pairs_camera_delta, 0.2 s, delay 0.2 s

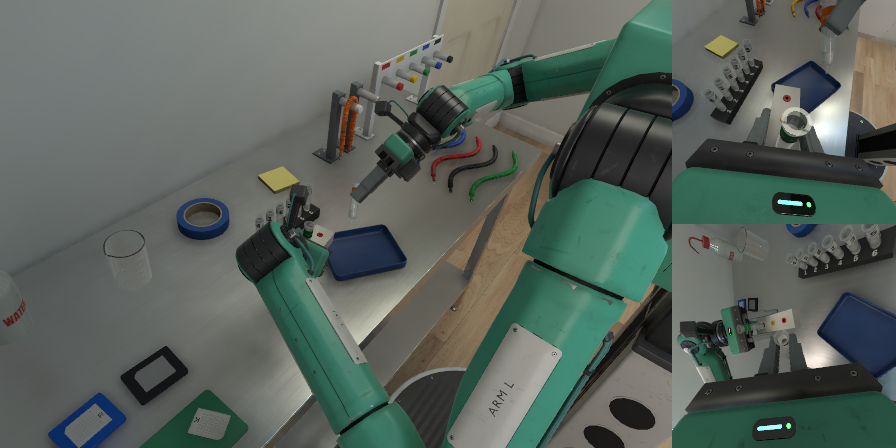R 43 -54 881, -70 70 14, 24 5 97, 14. L -46 43 874, 23 0 97, 88 42 -21, 40. Camera 742, 10 -74 -67

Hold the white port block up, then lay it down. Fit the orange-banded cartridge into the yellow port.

R: position x=-9 y=+0 z=-12 rotation rx=+11.8 ry=-12.9 rz=-3.4 grip=-14 | L: position x=+3 y=-2 z=+1 rotation rx=+0.1 ry=-0.3 rz=-0.4 grip=-40
